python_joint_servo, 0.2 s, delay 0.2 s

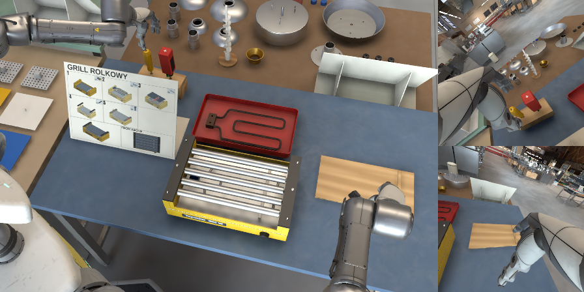R joints 88 80 -103 88 101 -29 33, 740 -464 251, 2 26 -96, 100 -5 0, 73, tips 9 -10 133, 16 112 134, 7 47 80, -11 44 72. L joints 95 73 -101 94 68 -55 76, 766 413 315, 3 -1 -100, -93 -38 -2, 71, tips 11 -7 134, 25 -94 136, 7 -95 135, -11 -44 71. Torso joints 757. Base. Camera 148 -504 1280, 38 39 -84, 66 -75 -4
right.servo_j([1.543, 1.388, -1.792, 1.530, 1.757, -0.514, 0.568])
right.gripper.move(0.073)
right.move_thumb(0.009, -0.010, 0.133)
right.move_index(0.016, 0.112, 0.134)
right.move_middle(0.007, 0.047, 0.080)
right.move_ring(-0.011, 0.044, 0.072)
left.servo_j([1.659, 1.272, -1.766, 1.645, 1.180, -0.964, 1.319])
left.gripper.move(0.071)
left.move_thumb(0.011, -0.007, 0.134)
left.move_index(0.025, -0.094, 0.136)
left.move_middle(0.007, -0.095, 0.135)
left.move_ring(-0.011, -0.044, 0.071)
torso.move(0.757)
base.move(0.000, 0.000, 0.000)

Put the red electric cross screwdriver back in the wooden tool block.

right.servo_j([1.543, 1.389, -1.793, 1.531, 1.756, -0.515, 0.570])
right.move_index(0.016, 0.112, 0.135)
right.move_ring(-0.011, 0.044, 0.071)
left.servo_j([1.663, 1.276, -1.763, 1.648, 1.192, -0.973, 1.309])
left.move_thumb(0.012, -0.008, 0.134)
left.move_middle(0.007, -0.094, 0.135)
left.move_ring(-0.011, -0.044, 0.070)
